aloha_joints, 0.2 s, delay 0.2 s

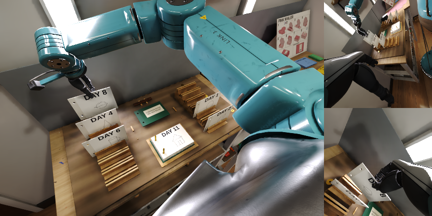R joints 108 20 -107 83 70 -79 75, 582 -128 1031, -14 -15 -98, 97 -21 -11, 0, tips 16 42 123, 22 56 125, 2 54 124. L joints 60 95 -52 124 114 -59 -36, 361 330 1055, 0 0 -100, -49 87 0, 96, tips 15 12 123, 21 -106 124, 4 -106 125. Torso joints 335. Base. Head -42 48. Camera 117 -53 1389, 50 -45 -74, -67 -74 0
[1.041, 1.650, -0.907, 2.158, 1.990, -1.023, -0.635, 1.00, 0.015, 0.012, 0.123, 0.021, -0.106, 0.124, 0.004, -0.106, 0.125, 1.883, 0.345, -1.873, 1.455, 1.223, -1.382, 1.312, 0.00, 0.016, 0.042, 0.123, 0.022, 0.056, 0.125, 0.002, 0.054, 0.124, 0.335, 0.000, 0.000, 0.000, -0.738, 0.831]

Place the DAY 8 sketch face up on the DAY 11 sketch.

[1.041, 1.650, -0.907, 2.158, 1.990, -1.023, -0.635, 1.00, 0.015, 0.012, 0.123, 0.021, -0.106, 0.124, 0.004, -0.106, 0.125, 1.917, 0.483, -1.776, 1.386, 1.540, -1.553, 1.000, 0.00, 0.017, 0.060, 0.116, 0.021, 0.046, 0.121, 0.004, 0.046, 0.120, 0.335, 0.000, 0.000, 0.000, -0.738, 0.831]
